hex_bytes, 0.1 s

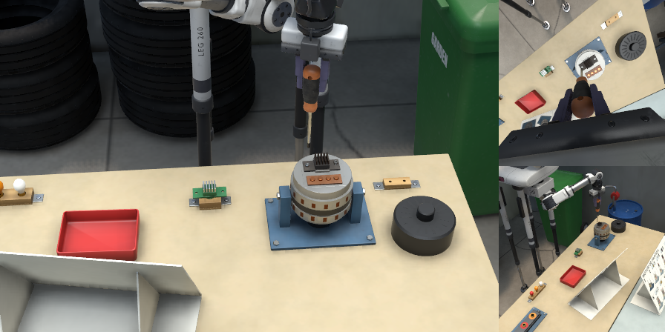R 113 903 1231, 0 100 -1, 96 0 -27, 31. Base. Camera 1261, 0 67 74, 100 0 0

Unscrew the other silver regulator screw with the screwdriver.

7F77F38197F8805A7ECD9800800800
